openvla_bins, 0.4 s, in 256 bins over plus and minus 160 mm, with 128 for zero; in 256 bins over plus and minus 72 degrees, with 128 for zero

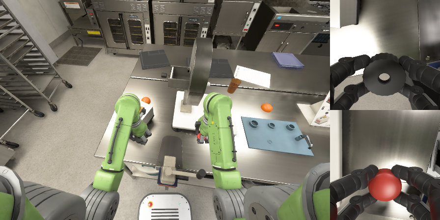R 184 134 662, 0 60 80, 1 80 -60, 14, tips 19 -15 146, 18 15 146, -18 17 145, -18 -17 145. L -126 139 657, 0 61 80, 92 30 -24, 33, tips 19 24 146, 18 -25 146, -18 -24 146, -18 22 146. Base. Head 0 53. Camera 769, 0 -60 -80

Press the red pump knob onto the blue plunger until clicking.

128 128 128 128 128 128 0 128 128 128 129 128 128 128 128 128 128 128 128 128 128 128 128 128 128 36 128 128 128 128 128 128 128 128 128 128 128 128 129 168 130 128 128
